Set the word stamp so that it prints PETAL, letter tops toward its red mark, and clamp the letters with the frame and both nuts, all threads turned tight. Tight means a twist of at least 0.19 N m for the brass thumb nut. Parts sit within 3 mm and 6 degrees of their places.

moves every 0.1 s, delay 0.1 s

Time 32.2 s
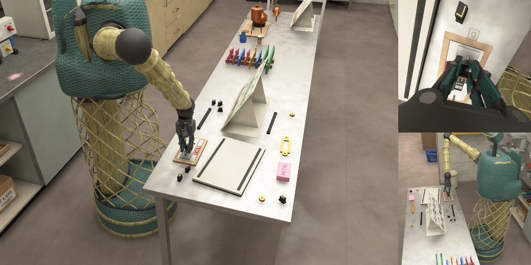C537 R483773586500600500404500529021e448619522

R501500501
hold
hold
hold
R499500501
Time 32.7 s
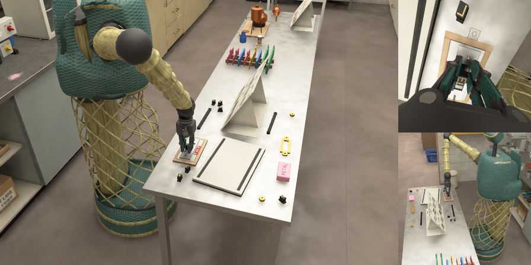C537 R484773586500600500404500529021e449619523

R500502503
R501503504
R501504503
R501504501
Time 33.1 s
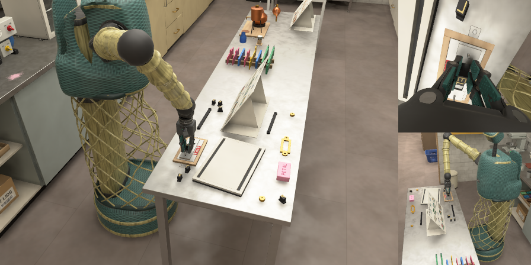C537 R484774587500600500404500529021e450620523

R500504500
R500504500
R500504501
R500503501
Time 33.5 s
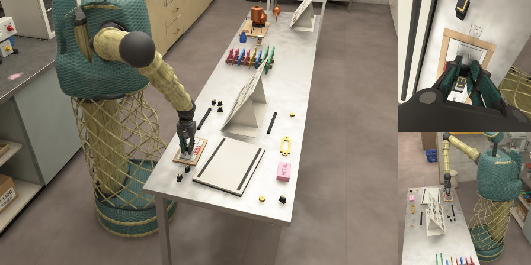C537 R484776587500600500404500529021e451622523

hold
hold
R500500500500500500517
hold
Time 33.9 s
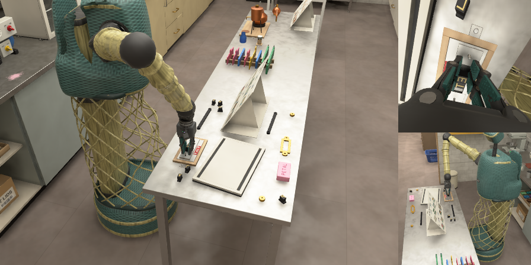C537 R484776587500600500404500529024e451623522

hold
R500500501
R500497501
R500491501e493496498
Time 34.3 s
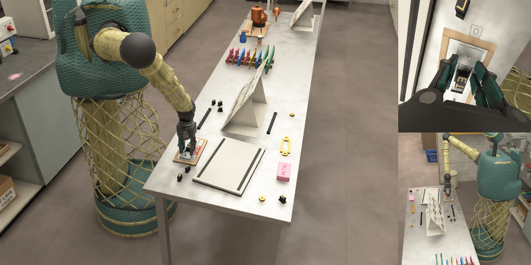C537 R484776587500600500404500529038e452623522

R503483499e490487500
R508475495500501500500e489476505
R521474486500503500500
R537481476500506500500
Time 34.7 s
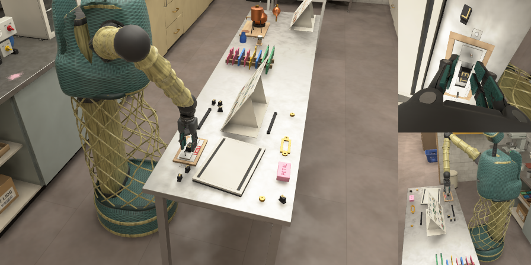C537 R487768585500600500405500530038e448617523

R549490469500509500500e505490507
R553496465500510500500e508502503
R553499464500511500500e510508501
R554499464499511500500e512512500
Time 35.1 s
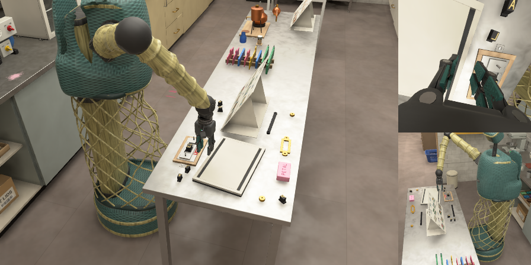C537 R511764569500600501411500545038e449613526

R554499465499511500500e514515500
R554499465500511499500e515515501
R554499465500511499500e517516502
R555499464499511499500
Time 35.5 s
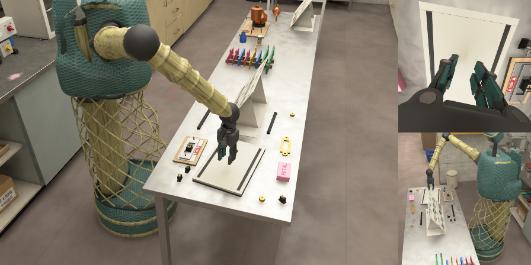C537 R532764556500600501418499557038e454618526

R554500465499510499500
R554500465499510499500
R554500465499511499500
R554501464499511499500
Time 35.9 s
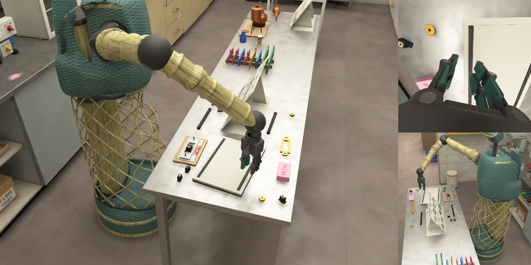C537 R559764538499600501430499571038e467629529

R553503465499511499500
R552505466499510499500e535530518
R547506470499508499500
R538508476499505499500
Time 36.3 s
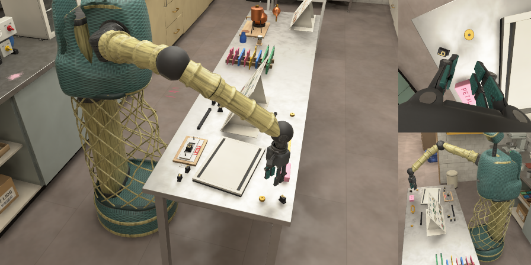C537 R579766525499600501440499580038e478639534

R526510483
R514510490
R506507496
R503503500
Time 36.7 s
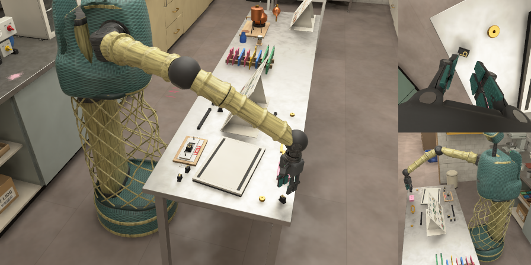C537 R590770518500600501443499582038e488652540

hold
hold
R498499499
hold
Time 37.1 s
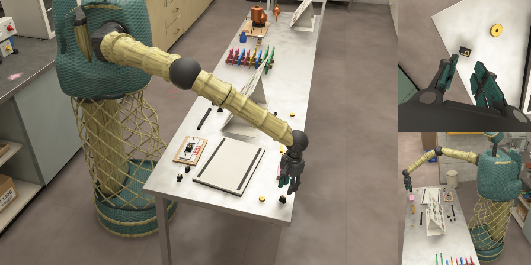C537 R590770518500600500442500582038e488652540

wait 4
R500499501
hold
hold
R499503499
R498508496500501500500
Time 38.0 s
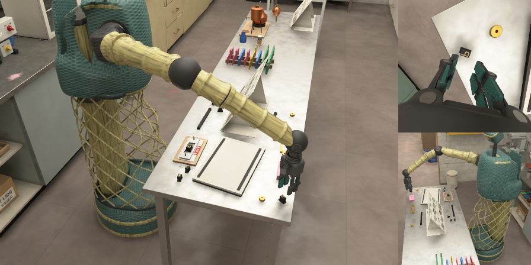C537 R590770518500600500443500582038e488652540

R498515495
R499520495500501500500
R500518497
R500512500500500500474
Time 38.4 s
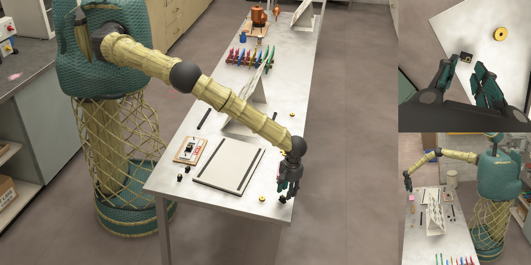C537 R589776516500600500444500583038e489657540

hold
hold
hold
hold
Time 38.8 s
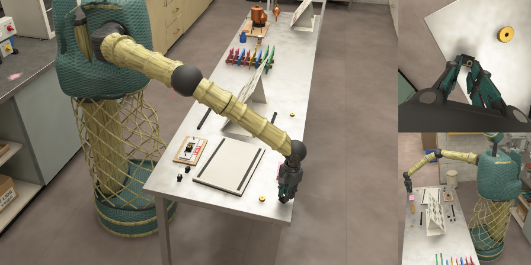C537 R589780516500600500444500583021e489660541

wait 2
R500493501
R500486501
R498475501
R494468504500503500500e491471495
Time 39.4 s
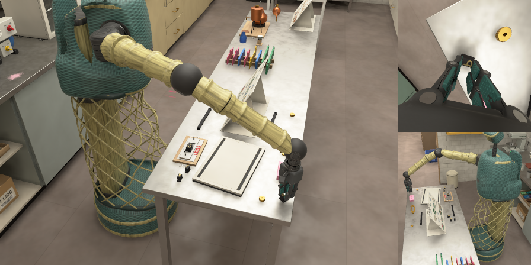C537 R589777516500600500443500582021e489658540

R480468514500512500500
R465475523500521500500
R456484528500528500500
R454492530501532501500e478458495
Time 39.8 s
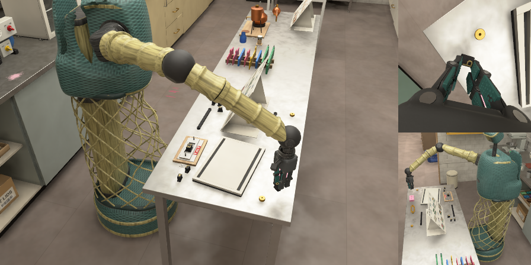C537 R578764522502600499464501593021e478636535

R453498530501534502500e484459502
R453499531501535501500e487461505
R453499531500535501500
R452499530500535501500
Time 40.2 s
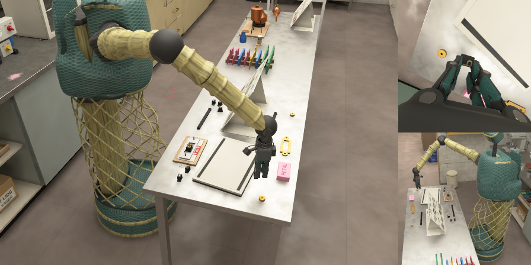C537 R561763534501600500508500600021e472622535

R452500530501535501500
R453501531501535501500e504464525
R453500531500534501500e511463534
R453500532500534501500e514466538
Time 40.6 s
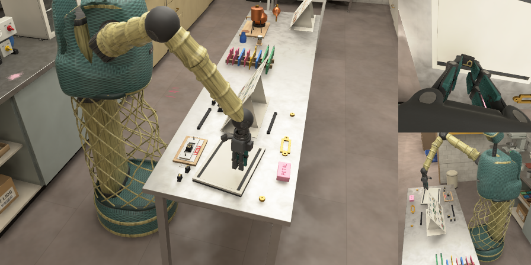C537 R537763548501600500562499578021e472602547

R453500532501535501500e516469540
R453500530501535501500e518473542
R453500529500534501500e518478542
R453500530500534501500e515483537
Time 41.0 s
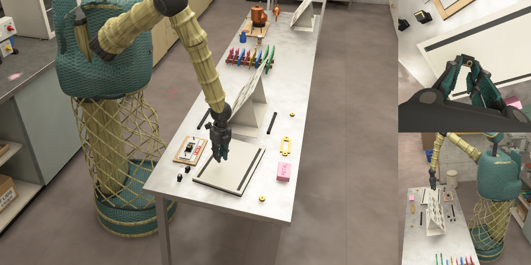C537 R519763560501600500591499542021e478592561

R453500530500534501500e514487533
R452501530500533501500e515491533
R453503531501528501500
R455506530501522501500
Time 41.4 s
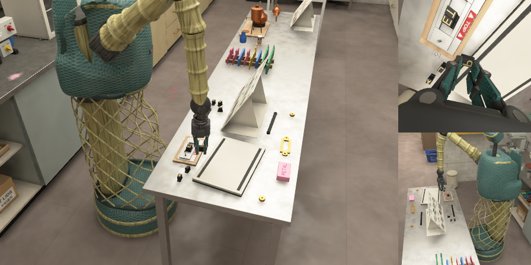C537 R495763574501600500599499486021e487586582

R467513522500512501500
R479520513500504500500
R490520506
R497515501
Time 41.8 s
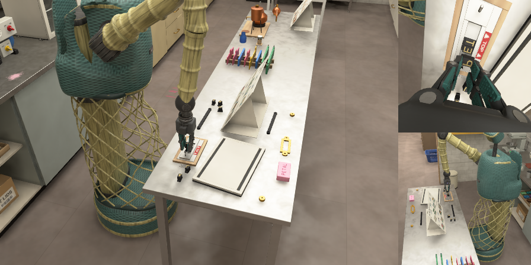C537 R483768582500600499596500470021e496591590

R499507500
hold
hold
hold
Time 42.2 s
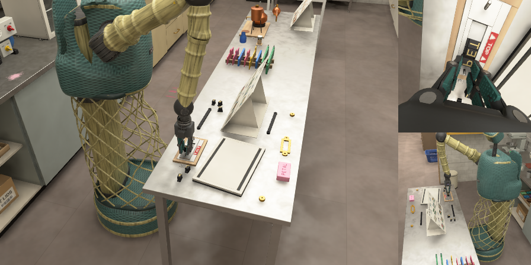C537 R482772582500600500596500471021e500596591

hold
hold
hold
R501500500
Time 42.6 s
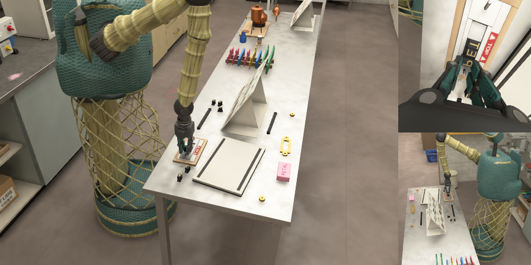C537 R482772582500600500596500471021e500596591

R502502499
R502504499
R501504500
R500504501
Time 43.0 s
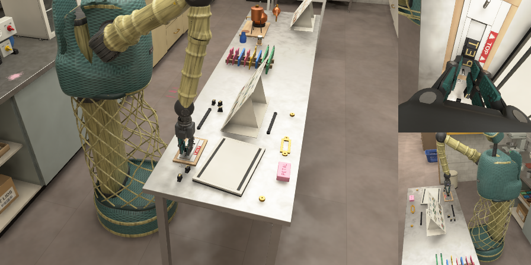C537 R483774582500600500596500471021e500597590

R500504501
R500504500
R500503500
R500502500
